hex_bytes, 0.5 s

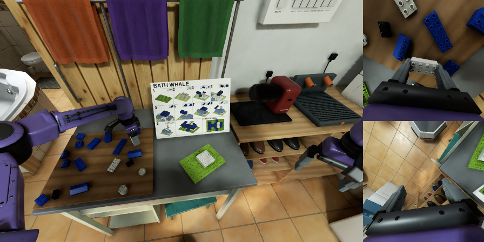R 398 402 189, 0 100 0, -82 0 57, 94. L -241 580 467, 0 100 0, -52 0 85, 62. Base. Camera 639, 0 70 71, 100 0 0

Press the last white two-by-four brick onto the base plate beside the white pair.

8008008008008008000004324B573C7FA7FB7E3713800800800
